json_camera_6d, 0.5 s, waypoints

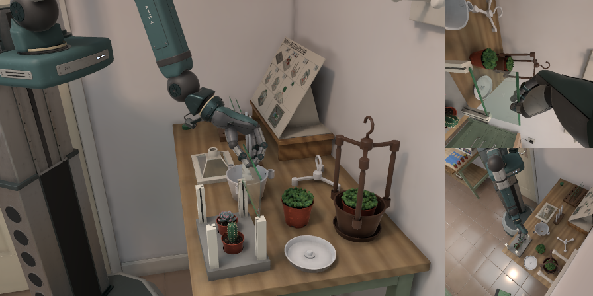R 65 31 893, 24 93 -28, 96 -19 20, 0, tips 15 40 124, 24 53 125, 6 53 125. Base. Camera 652, -5 -90 -43
{"arm": {"position": [0.065, 0.031, 0.893], "rotation": [-0.135, 0.318, 0.938, 0.962, -0.186, 0.201], "gripper": 0.000, "thumb": [0.015, 0.040, 0.124], "index": [0.024, 0.053, 0.125], "middle": [0.006, 0.053, 0.125]}, "base": [0.000, 0.000, 0.000]}

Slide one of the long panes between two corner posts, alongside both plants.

{"arm": {"position": [0.060, 0.014, 0.892], "rotation": [-0.134, 0.310, 0.941, 0.962, -0.188, 0.199], "gripper": 0.000, "thumb": [0.016, 0.049, 0.120], "index": [0.023, 0.049, 0.123], "middle": [0.006, 0.048, 0.124]}, "base": [0.000, 0.000, 0.000]}
